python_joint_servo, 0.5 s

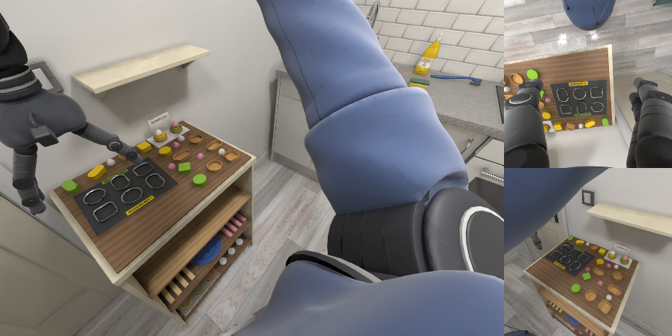R joints 121 22 -90 123 -84 30 102, 544 23 258, 0 0 -100, 0 100 0, 152, tips 0 -92 177, 15 90 178, -15 90 178. Torso joints 606. Base. Camera 118 -56 564, 54 -45 -71, -64 -77 0
arm.servo_j([2.112, 0.382, -1.572, 2.141, -1.459, 0.528, 1.789])
arm.gripper.move(0.152)
arm.move_thumb(0.000, -0.092, 0.177)
arm.move_index(0.015, 0.090, 0.178)
arm.move_middle(-0.015, 0.090, 0.178)
torso.move(0.606)
base.move(0.000, 0.000, 0.000)

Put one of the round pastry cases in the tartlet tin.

arm.servo_j([2.184, 0.441, -1.708, 2.175, -1.354, 0.526, 1.824])
arm.gripper.move(0.136)
arm.move_thumb(0.000, -0.079, 0.177)
arm.move_index(0.015, 0.078, 0.178)
arm.move_middle(-0.015, 0.078, 0.178)
torso.move(0.605)
